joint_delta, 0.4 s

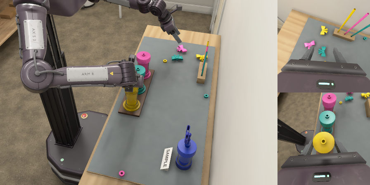R joints 21 50 -45 98 -67 0 13, 366 -122 968, -12 64 -76, 98 17 -1, 70. L joints -10 20 -5 104 -6 -60 35, 516 298 965, 56 14 -82, 25 -97 0, 67. Torso joints 930. Base. Camera 614 -995 1823, -17 69 -71, 97 24 1

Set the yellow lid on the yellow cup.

R497487488469513499473491 B500500500
